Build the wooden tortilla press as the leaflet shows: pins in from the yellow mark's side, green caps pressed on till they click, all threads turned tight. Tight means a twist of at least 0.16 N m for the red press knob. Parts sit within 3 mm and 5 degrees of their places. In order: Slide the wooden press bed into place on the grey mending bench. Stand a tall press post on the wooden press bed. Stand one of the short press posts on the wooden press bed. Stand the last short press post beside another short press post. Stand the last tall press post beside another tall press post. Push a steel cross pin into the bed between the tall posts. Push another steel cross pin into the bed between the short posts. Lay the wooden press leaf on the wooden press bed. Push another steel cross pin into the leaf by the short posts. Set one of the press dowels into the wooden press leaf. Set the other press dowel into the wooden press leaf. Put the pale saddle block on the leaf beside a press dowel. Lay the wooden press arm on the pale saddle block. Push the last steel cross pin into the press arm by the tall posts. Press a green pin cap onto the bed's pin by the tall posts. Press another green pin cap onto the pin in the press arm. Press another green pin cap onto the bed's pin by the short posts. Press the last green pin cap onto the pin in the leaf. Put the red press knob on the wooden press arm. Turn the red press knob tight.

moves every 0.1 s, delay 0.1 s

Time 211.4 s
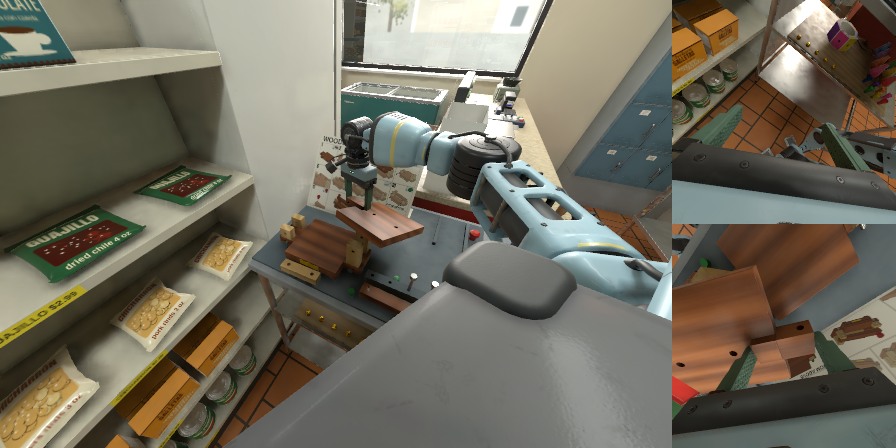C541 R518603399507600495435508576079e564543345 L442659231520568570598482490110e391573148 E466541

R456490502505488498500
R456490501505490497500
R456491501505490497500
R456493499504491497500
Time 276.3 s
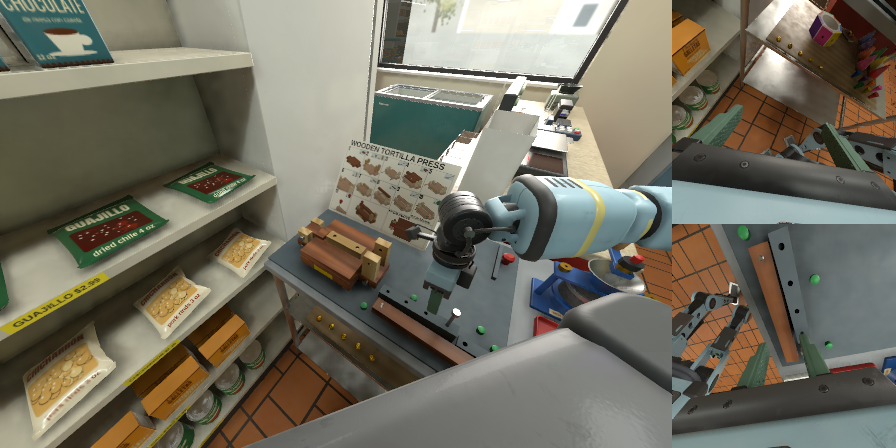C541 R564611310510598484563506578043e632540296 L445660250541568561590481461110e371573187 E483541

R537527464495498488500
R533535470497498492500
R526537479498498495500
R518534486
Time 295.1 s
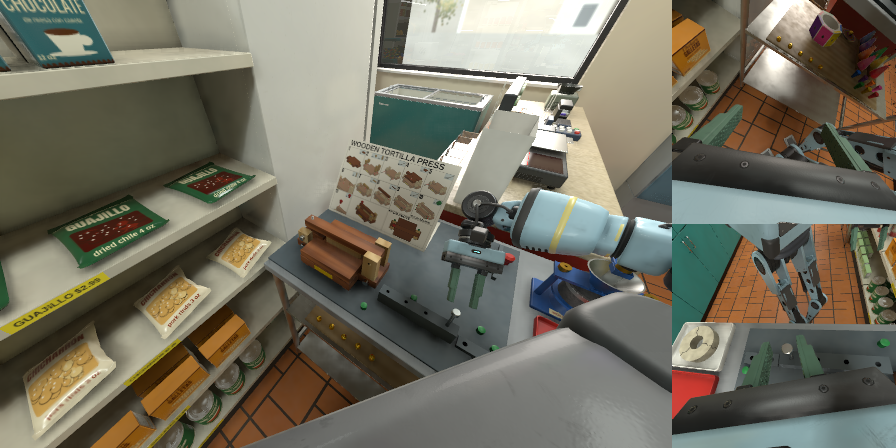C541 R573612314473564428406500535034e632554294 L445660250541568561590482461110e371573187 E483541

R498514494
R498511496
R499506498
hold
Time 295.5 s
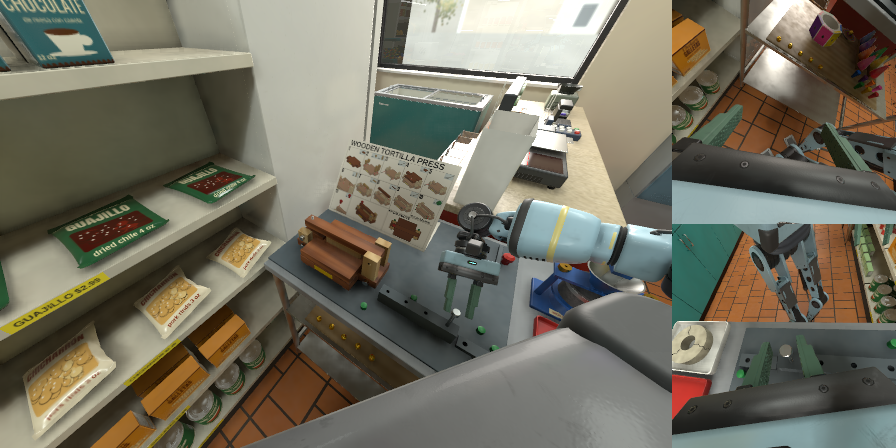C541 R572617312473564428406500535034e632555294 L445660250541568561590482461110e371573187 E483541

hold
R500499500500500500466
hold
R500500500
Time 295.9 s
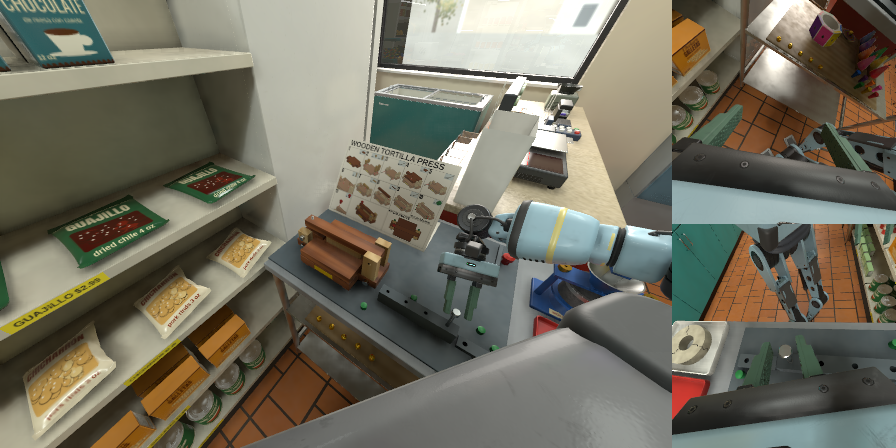C541 R572617312473564428406500535019e632555294 L445660250541568561590482461110e371573187 E483541

hold
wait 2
R500496500
R500490500
R500483500
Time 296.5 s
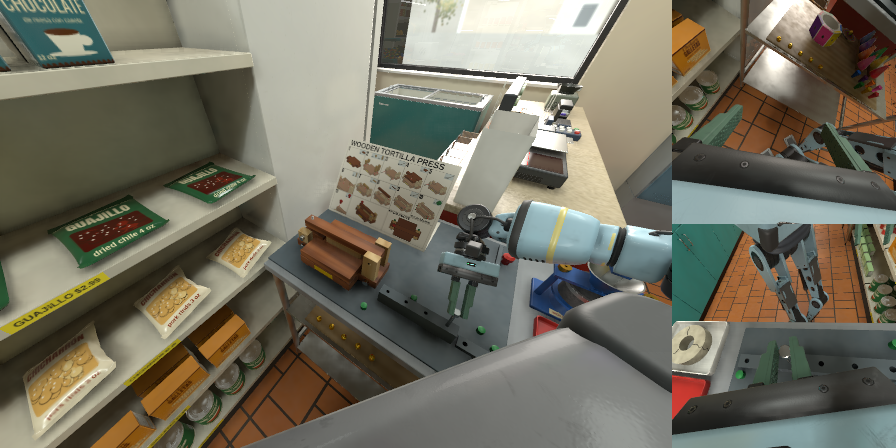C541 R572616312473564428406500535016e633555294 L445660250541568561590482461110e371573187 E483541

R500477500
R500474500
R498475500500500499500
R490480501504500496500
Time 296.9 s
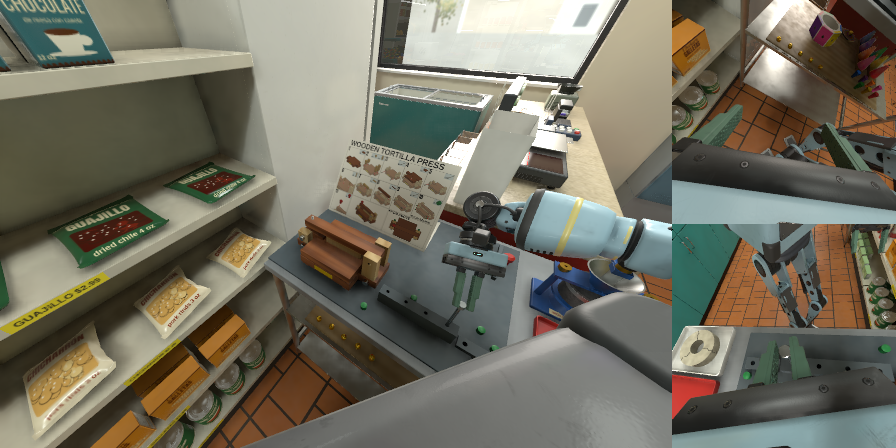C541 R572606312473565429406500535016e634552292 L445660250541568561590482461110e371573187 E483541

R480487502509499492500
R463497503515499487500e485495520
R449507504521499482500e473496532
R445510505525500480500
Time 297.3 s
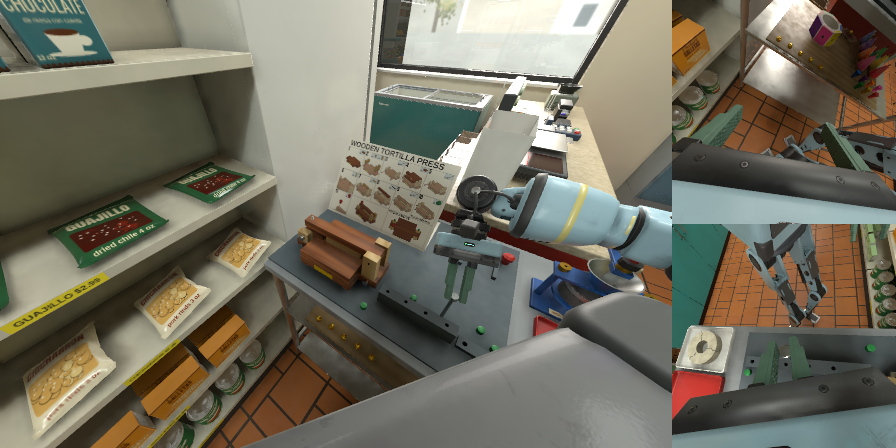C541 R560602313485579441407509535016e627550301 L445660250541568561590482461110e371573187 E483541

R446510506527500480500
R450510508528500481500
R452509511529501481500
R454510511529501482500
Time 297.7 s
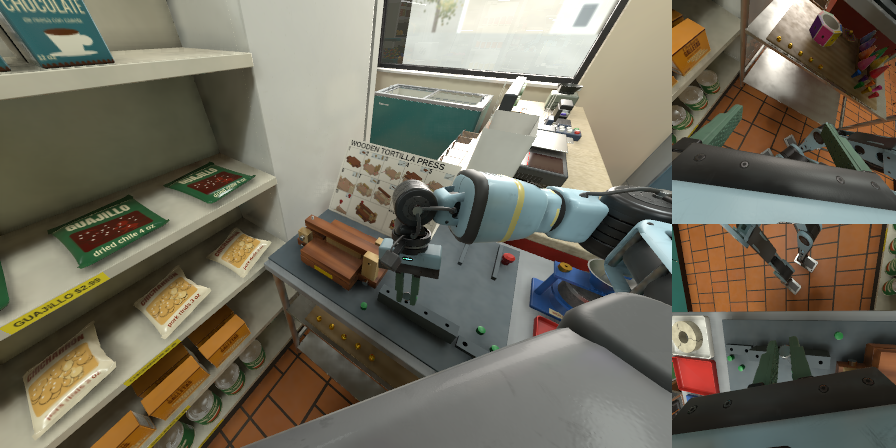C541 R537607316513597478411521540016e602550319 L445660250541568561590482461110e371573187 E483541

R453511510529501483500e416487528
R452514510529501485500e410484518
R452516511529500485500e408493507
R460518512526500488500e419497497
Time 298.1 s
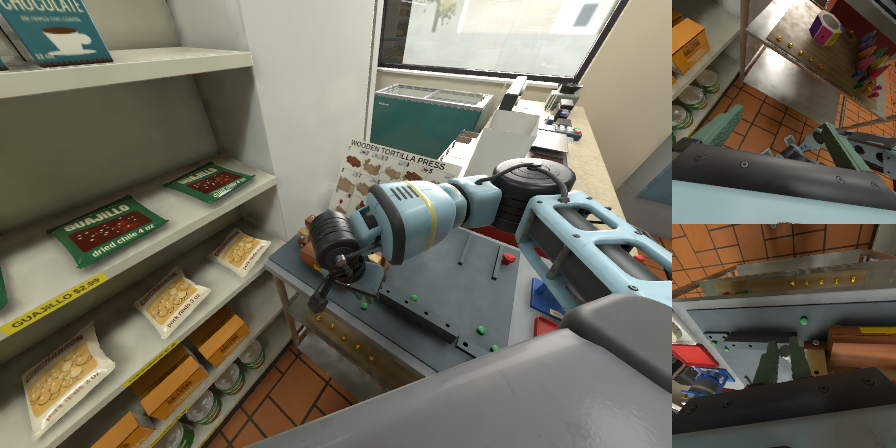C541 R516613320538590520418523552016e564545327 L445660250541568561590482461110e371573186 E483541

R470520513522499491500e433494491
R484517512514499494500e457493491
R496511508506500497500e482496495
R501505504e496498499
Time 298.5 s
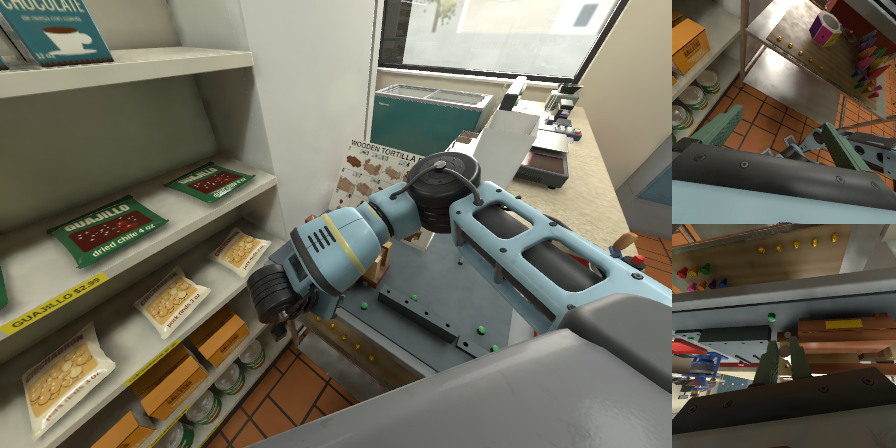C541 R506620326549575544420518557016e544543324 L445660250541568561590482461110e371573187 E483541

hold
hold
hold
R500500500
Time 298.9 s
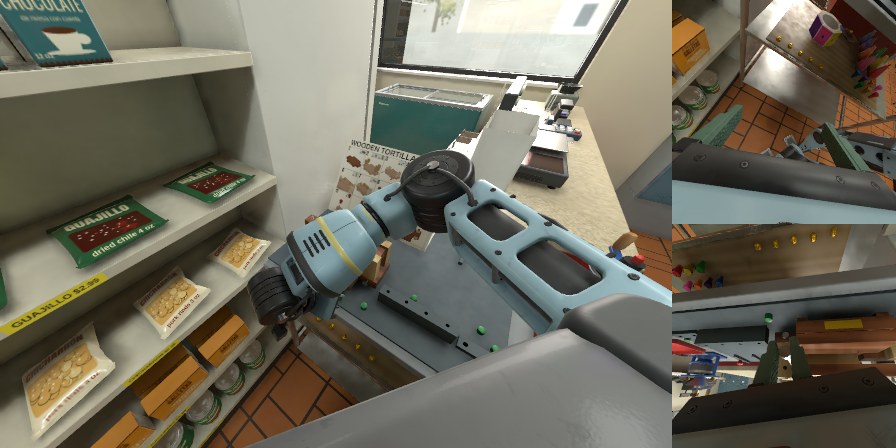C541 R506621326549575544420518557016e544543324 L445659250541568561590482461110e371573186 E483541

hold
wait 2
R502500499
R505500498
R508499498
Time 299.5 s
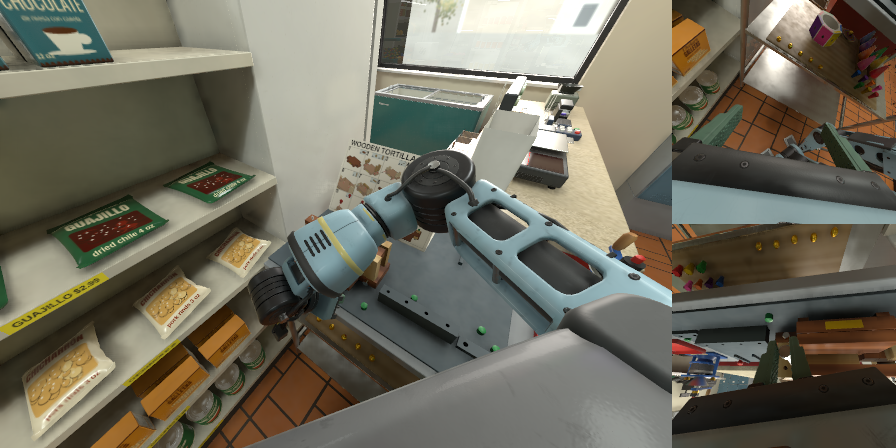C541 R507621326549575544420518557016e545543324 L445660250541568561590482461110e371573186 E483541

R511498498
R511498499
R509499501
R507499503
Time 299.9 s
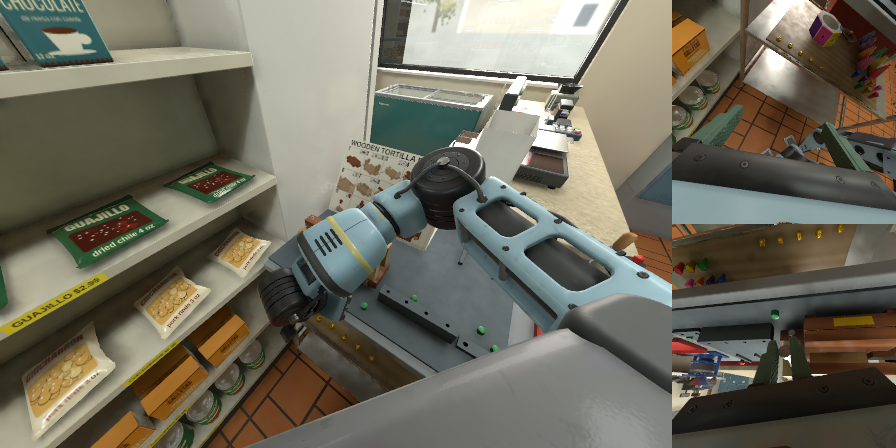C541 R511620325549575544420518557016e548542325 L445659250541568561590482461110e371573186 E483541

R505500505
R503500504
R502500502
R501500501
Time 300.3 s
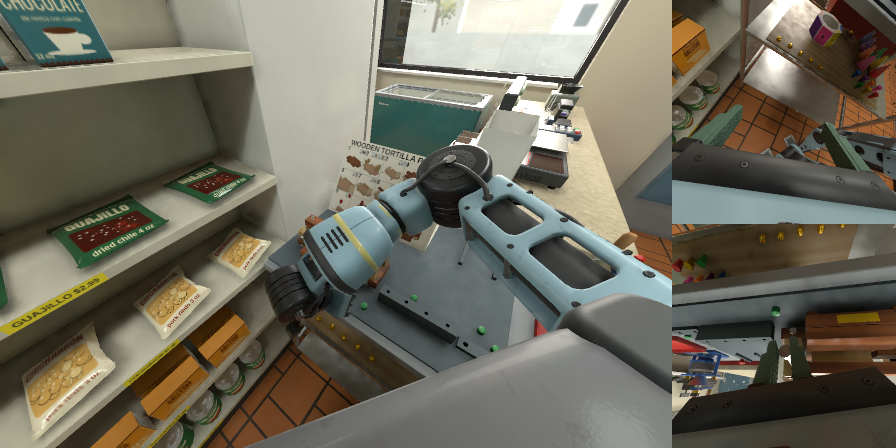C541 R513620327549575544420518557016e550541325 L445660250541568561590482461110e371573186 E483541

hold
hold
R502500503
R504500506
R508500511
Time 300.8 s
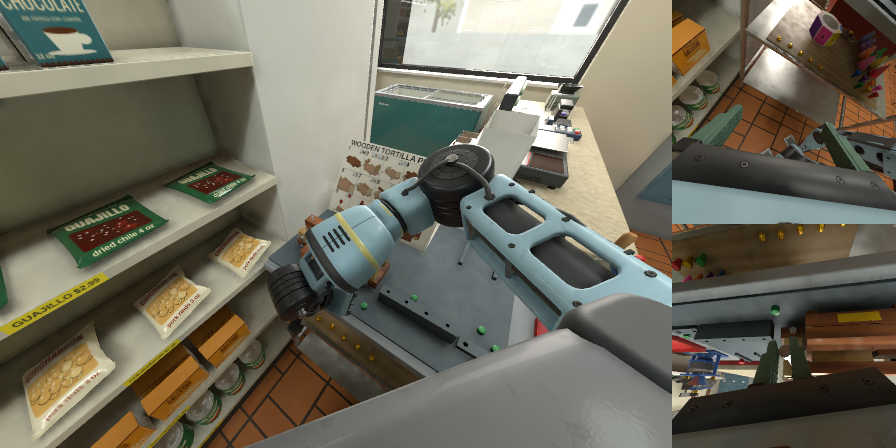C541 R514620328549575544420518557016e551541325 L445660250541568561590482461110e371573186 E483541

R511500515
R512500517
R513500518
R513499518
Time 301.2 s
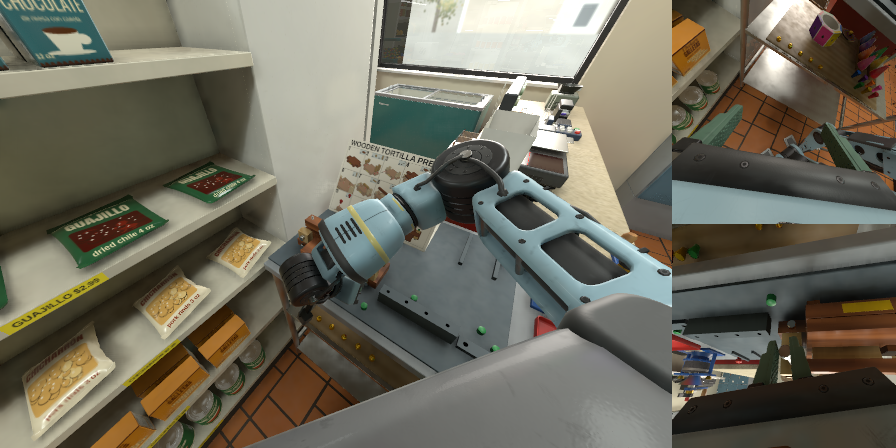C541 R519620336549575544420518557016e557540326 L445660250541568561590482461110e371573186 E483541

R513499518
R513500517
R512500517
R510500514
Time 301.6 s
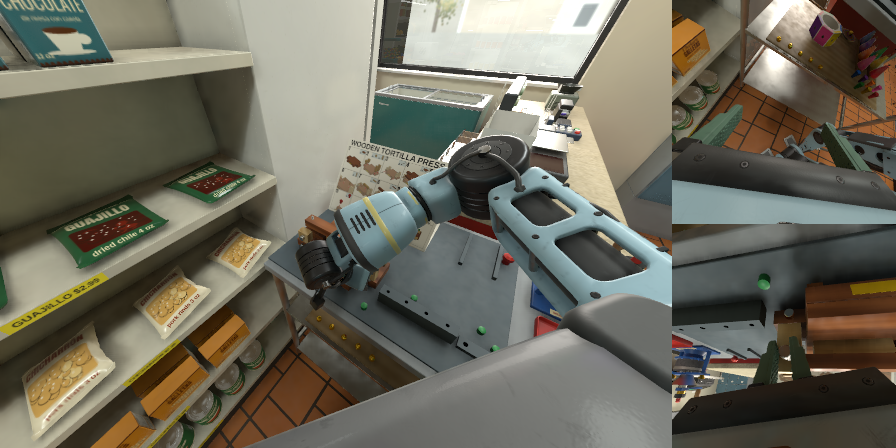C541 R525620343549575544420518557016e564538327 L445659250541568561590482461110e371573186 E483541

R508500510
R505500507
R502499504
R501499502
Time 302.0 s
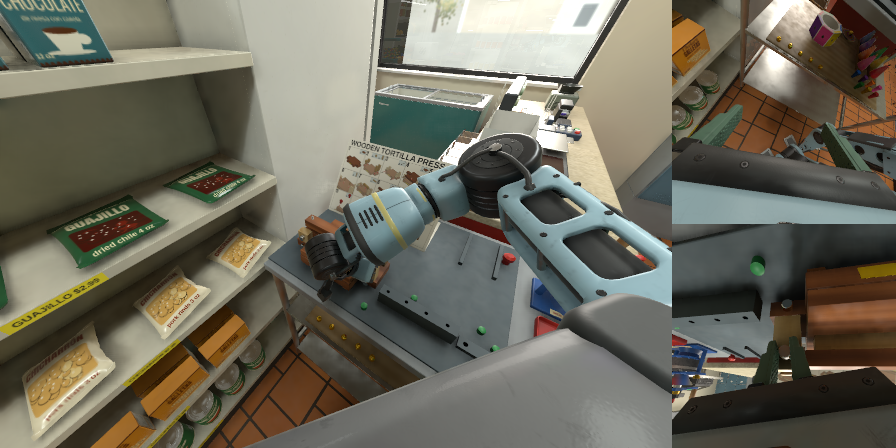C541 R527620347549575544420518557016e566538327 L445660250541568561590482461110e371573186 E483541

hold
hold
hold
R500500500500500500510
R500500500500500500508
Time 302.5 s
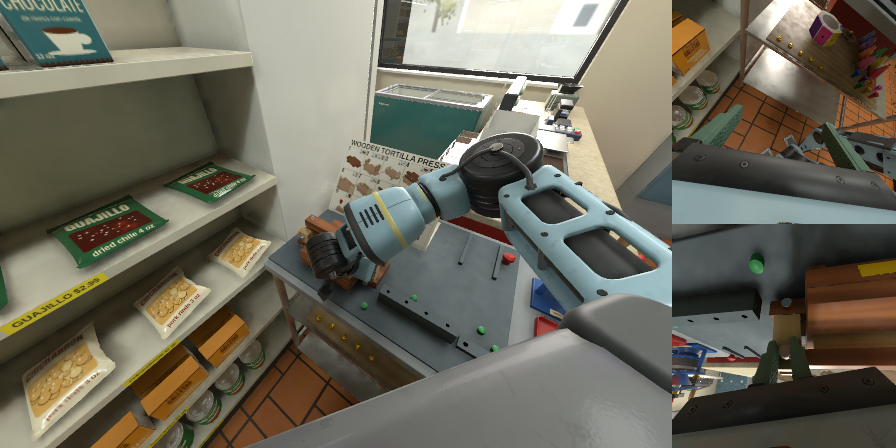C541 R527620347549575544420518557016e566538327 L445660250541568561590482461110e371573186 E483541

hold
hold
hold
hold
R498493498
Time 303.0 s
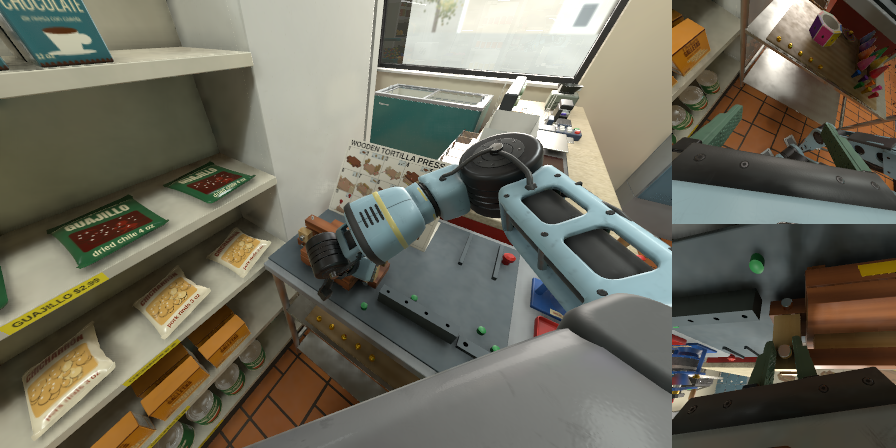C541 R527620347549575544420518557024e566538327 L445660250541568561590482461110e371573186 E483541

R497486495500501500500
R500484488500505501500
R506488480500511501500
R520498475500521501500
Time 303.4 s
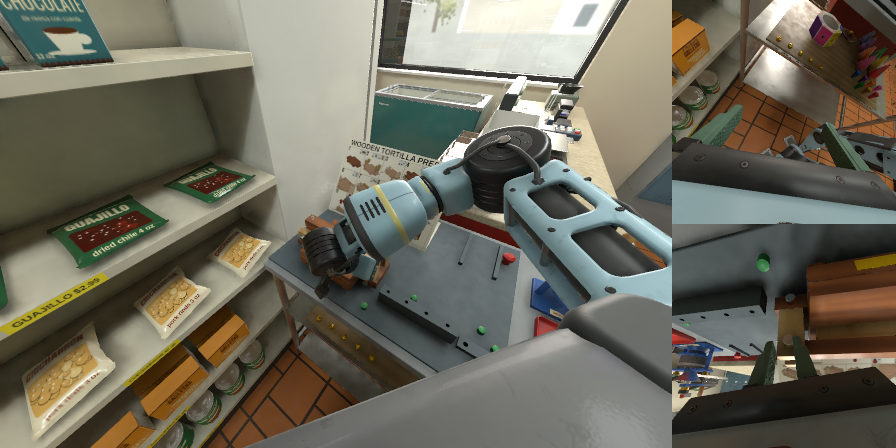C541 R528614342551576540425517564024e567535327 L445660250541568561590482461110e371573186 E483541

R535508474500529502510
R549513476501535502500
R557512479501537500500e542509495
R560509481501537499500e547505491
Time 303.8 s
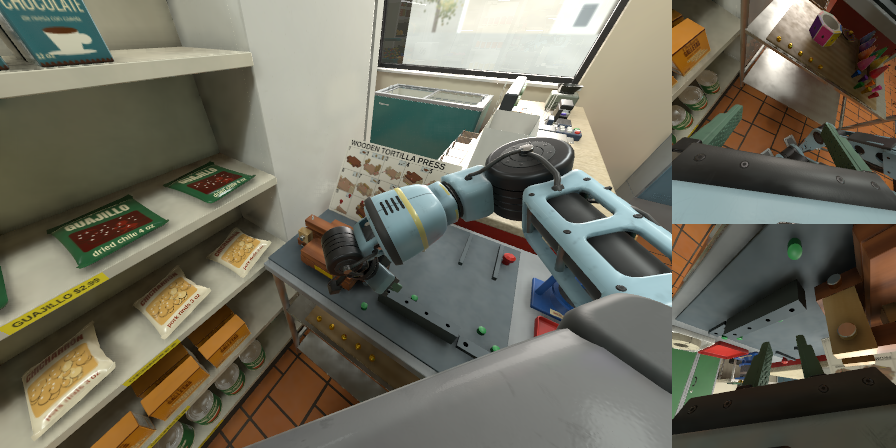C541 R548618331563577512465515592034e581540326 L445660250541568561590482461110e371573186 E483541

R558504483502535498500
R556503484502536496500
R552504485502536494500
R552508486502536493500
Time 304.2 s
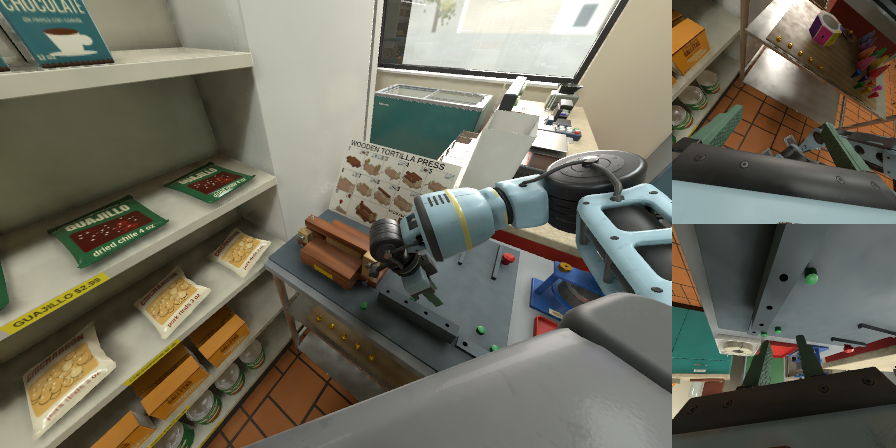C541 R572620324564573478519512597034e602542319 L445660250541568561590481461110e371573187 E483541

R552512487502535492500
R546515488501533491500
R537515490501531491500
R525517492501524493500e511507492
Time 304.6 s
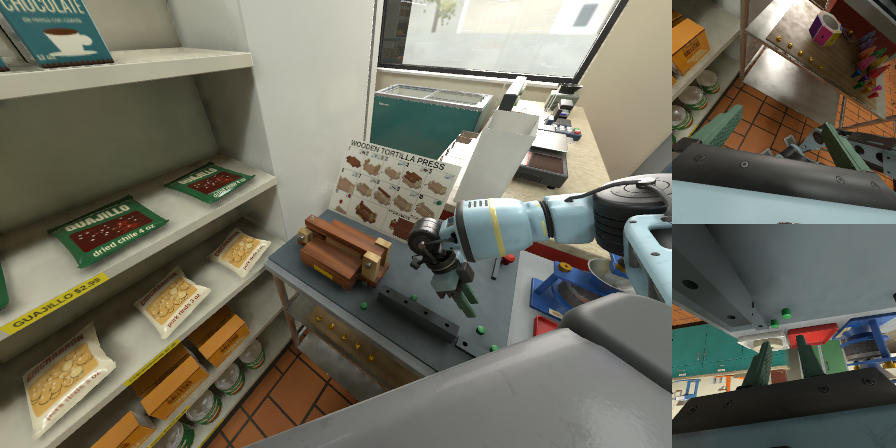C541 R592626319554566449566504575034e615547311 L445660250541568561590482461110e371573187 E483541

R516518494501517495500
R508516496500509497500
R503512497
R501507498
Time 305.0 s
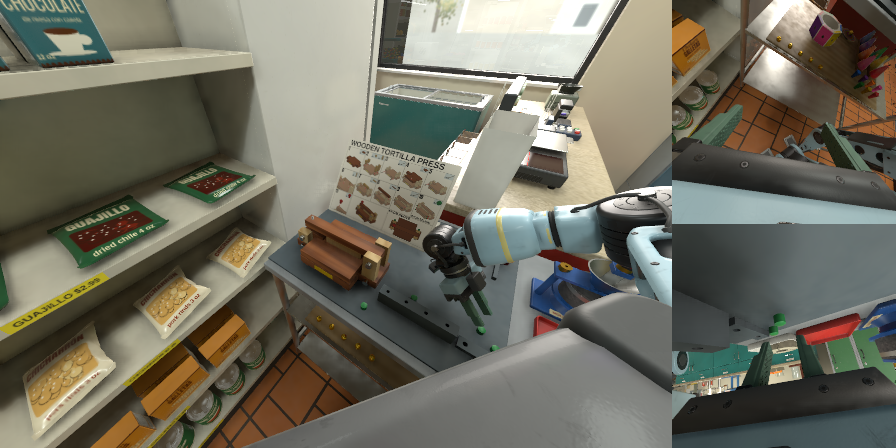C541 R597633316548564440577501563034e616549310 L445660250541568561590482461110e371573186 E483541

hold
hold
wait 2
R501504499
R502508497
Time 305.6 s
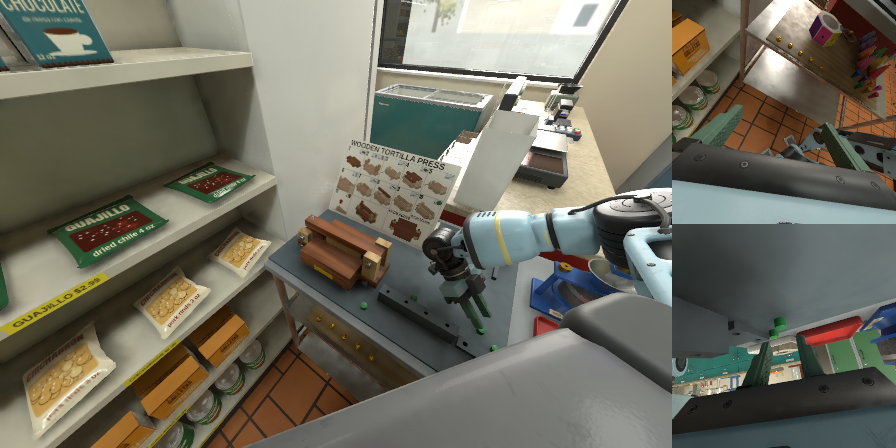C541 R597634316549564441577500564034e616550310 L445660250541568561590482461110e371573187 E483541

R504513495
R505516494
R504515494
R503511496
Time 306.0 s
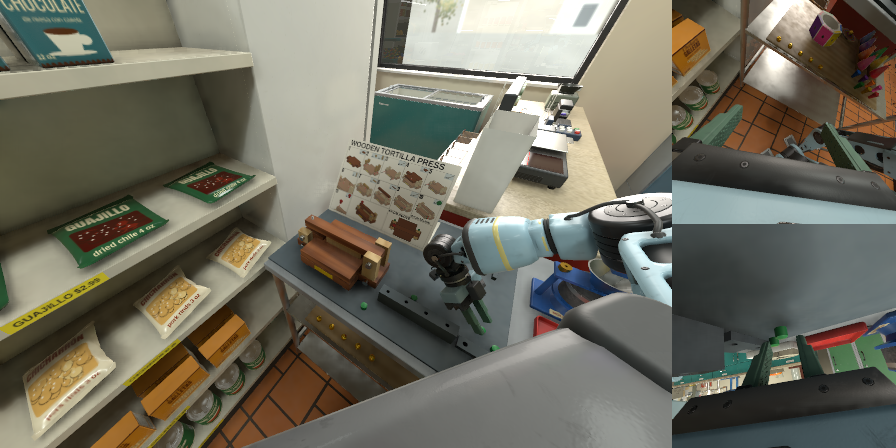C541 R599640314549564440577501564034e616553310 L445660250541568561590482461110e371573187 E483541

R501505498
hold
R500500500
R500500500500500500466
